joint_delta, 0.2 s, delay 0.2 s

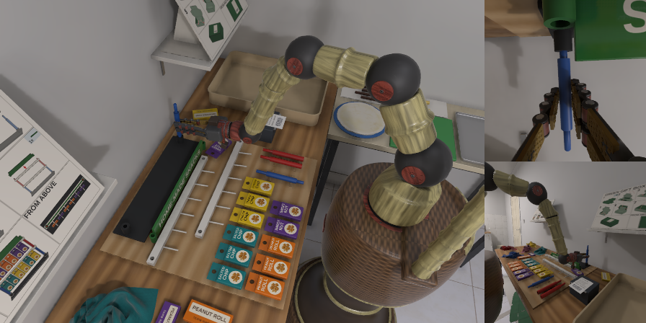R joints 24 39 50 72 -25 -65 8, 798 -220 895, 99 -2 -16, 2 100 0, 19. Torso joints 256. Base. Camera 321 667 1832, 16 -63 -76, -96 -28 2

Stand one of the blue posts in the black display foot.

R500514501491501495497482
